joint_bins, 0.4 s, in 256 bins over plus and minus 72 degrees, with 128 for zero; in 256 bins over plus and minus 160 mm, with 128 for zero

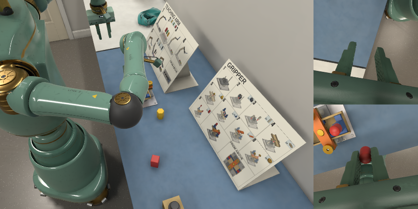R joints 100 36 -92 113 -124 108 48, 439 -130 190, -2 -1 -100, -10 -100 1, 19. L joints 106 48 -84 130 140 -119 33, 373 174 259, 0 1 -100, -100 0 0, 33. Torso joints 286. Base. Camera 316 -755 847, 20 61 -77, 95 -31 0

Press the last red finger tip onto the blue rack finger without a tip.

129 95 124 98 131 123 104 22 128 128 128 128 128 128 128 77 128 128 128 128
